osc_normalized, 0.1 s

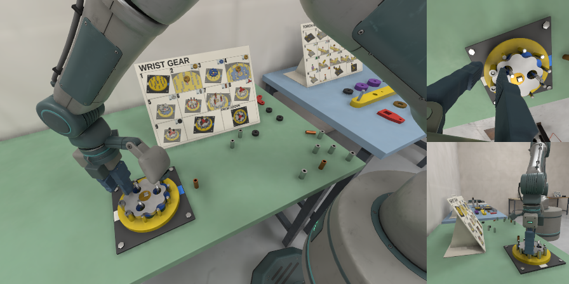R 553 371 67, -3 -2 -100, -78 -63 4, 30. Camera 175 368 499, 57 -45 -69, -65 -76 -4

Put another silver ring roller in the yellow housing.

[-0.012, -0.082, 0.075, -0.002, 0.002, -0.028, 0.32]
